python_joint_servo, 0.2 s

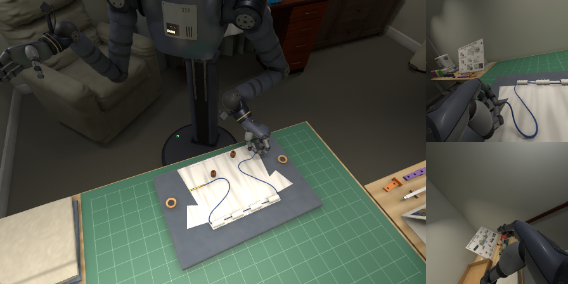R joints 8 16 20 142 12 -68 85, 511 -337 402, 89 41 -19, 43 -89 12, 96, tips 15 -12 123, 21 106 124, 4 106 125, -13 107 122, -28 104 102. L joints -23 27 -16 131 -42 -92 103, 360 356 74, 42 21 -88, -21 -92 -33, 0, tips 18 -38 106, 19 -53 108, 6 -45 62, -10 -43 56, -22 -42 51. Torso joints 735. Base. Camera 906 328 817, -59 -16 -79, -26 97 0
right.servo_j([0.136, 0.284, 0.345, 2.485, 0.201, -1.187, 1.488])
right.gripper.move(0.096)
right.move_thumb(0.015, -0.012, 0.123)
right.move_index(0.021, 0.106, 0.124)
right.move_middle(0.004, 0.106, 0.125)
right.move_ring(-0.013, 0.107, 0.122)
right.move_little(-0.028, 0.104, 0.102)
left.servo_j([-0.403, 0.471, -0.281, 2.290, -0.735, -1.610, 1.804])
left.gripper.move(0.000)
left.move_thumb(0.018, -0.038, 0.106)
left.move_index(0.019, -0.053, 0.108)
left.move_middle(0.006, -0.045, 0.062)
left.move_ring(-0.010, -0.043, 0.056)
left.move_little(-0.022, -0.042, 0.051)
torso.move(0.735)
base.move(0.000, 0.000, 0.000)

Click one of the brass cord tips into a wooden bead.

left.servo_j([-0.418, 0.551, -0.256, 2.294, -0.647, -1.599, 1.687])
left.move_thumb(0.018, -0.042, 0.105)
left.move_index(0.020, -0.048, 0.104)
left.move_little(-0.022, -0.042, 0.050)
